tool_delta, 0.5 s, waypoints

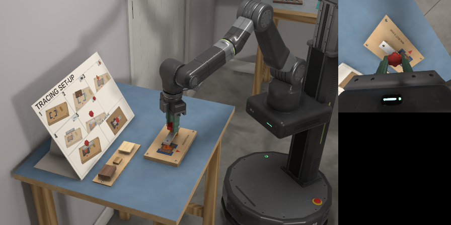R 15 941 1341, 0 100 0, 48 0 -88, 35. Base. Camera 1030, 0 55 84, 100 0 0

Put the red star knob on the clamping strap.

R499499505501499500490 B500500500
